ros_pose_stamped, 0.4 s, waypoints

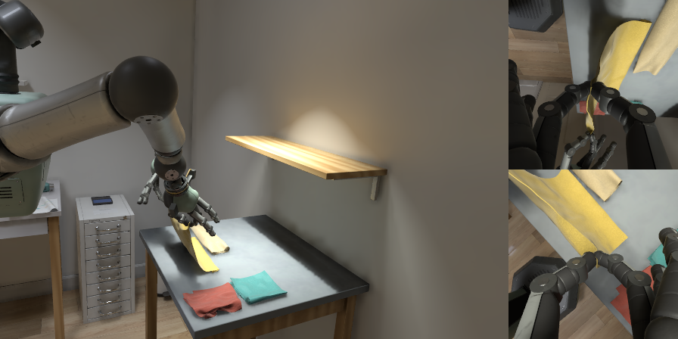R 485 -74 170, 33 45 -83, 81 -58 1, 0, tips 0 -5 143, 23 78 145, 0 7 147, -23 78 145. L 471 149 171, 2 -37 -93, 100 5 0, 0, tips 0 5 145, 23 -87 141, 0 -6 148, -23 -78 145. Base. Camera 227 -1034 560, 42 88 -22, 91 -41 7
right_pose: {position: {x: 0.4847, y: -0.0739, z: 0.1700}, orientation: {x: -0.850, y: -0.440, z: -0.259, w: 0.130}}
right_gripper: {position: 0.0000}
right_thumb: {thumb_x: 0.0000, thumb_y: -0.0045, thumb_z: 0.1433}
right_index: {index_x: 0.0230, index_y: 0.0779, index_z: 0.1450}
right_middle: {middle_x: 0.0000, middle_y: 0.0068, middle_z: 0.1474}
right_ring: {ring_x: -0.0230, ring_y: 0.0779, ring_z: 0.1450}
left_pose: {position: {x: 0.4706, y: 0.1492, z: 0.1713}, orientation: {x: 0.675, y: 0.713, z: -0.129, w: 0.139}}
left_gripper: {position: 0.0000}
left_thumb: {thumb_x: 0.0000, thumb_y: 0.0055, thumb_z: 0.1447}
left_index: {index_x: 0.0230, index_y: -0.0870, index_z: 0.1412}
left_middle: {middle_x: 0.0000, middle_y: -0.0057, middle_z: 0.1482}
left_ring: {ring_x: -0.0230, ring_y: -0.0780, ring_z: 0.1448}
base: {forward: 0.0000, left: 0.0000, turn_left: 0.000}

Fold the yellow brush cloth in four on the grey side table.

right_pose: {position: {x: 0.4568, y: -0.0761, z: 0.1496}, orientation: {x: -0.853, y: -0.439, z: -0.253, w: 0.128}}
right_thumb: {thumb_x: 0.0000, thumb_y: 0.0177, thumb_z: 0.1297}
right_index: {index_x: 0.0230, index_y: 0.0787, index_z: 0.1452}
right_middle: {middle_x: 0.0000, middle_y: -0.0308, middle_z: 0.1205}
right_ring: {ring_x: -0.0230, ring_y: 0.0786, ring_z: 0.1452}
left_pose: {position: {x: 0.4420, y: 0.1474, z: 0.1512}, orientation: {x: 0.676, y: 0.713, z: -0.127, w: 0.135}}
left_thumb: {thumb_x: 0.0000, thumb_y: -0.0203, thumb_z: 0.1292}
left_index: {index_x: 0.0230, index_y: -0.0872, index_z: 0.1411}
left_middle: {middle_x: 0.0000, middle_y: 0.0355, middle_z: 0.1184}
left_ring: {ring_x: -0.0230, ring_y: -0.0783, ring_z: 0.1447}
base: {forward: -0.0001, left: 0.0001, turn_left: 0.000}
